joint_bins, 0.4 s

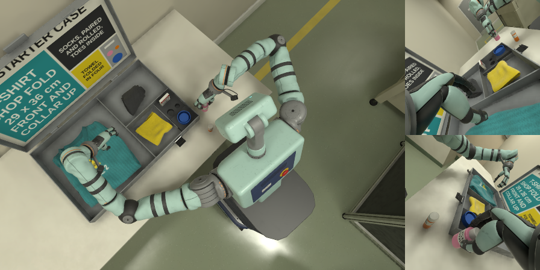R joints 103 56 -52 127 116 -82 46, 417 0 127, -1 0 -100, 26 96 0, 25, tips 13 21 104, 18 59 105, 3 60 105. L joints 53 79 10 83 155 -123 -2, 530 403 168, 6 -14 -99, -40 90 -15, 47, tips 12 -10 104, 18 -69 105, 3 -70 105. Torso joints 95. Base. Camera 106 271 1220, 19 -16 -97, -64 -77 0

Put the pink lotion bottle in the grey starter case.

148 97 108 90 103 123 160 34 128 128 128 128 128 128 128 128 128 128 128 128 129 128 128 128 149 128 128 128 128 128 128 128 128 128 128 128 128 128
